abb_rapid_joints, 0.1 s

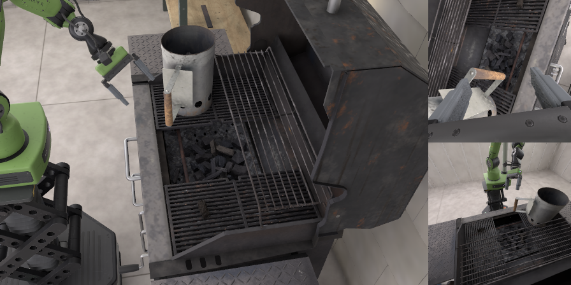R joints -34 16 -2 128 37 10 -96, 423 47 1054, 59 -34 -73, -78 -46 -42, 94. Torso joints 219. Camera 429 -985 1888, 15 68 -72, 98 -18 3
MoveAbsJ [-34.1,16.1,-2.0,127.8,36.9,10.2,-95.5], vmax, fine, tool0;
g_MoveTo 93.6;
Set_torso [219.0];

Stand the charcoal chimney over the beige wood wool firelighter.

MoveAbsJ [-33.9,16.1,-2.2,127.9,36.7,9.9,-95.6], vmax, fine, tool0;
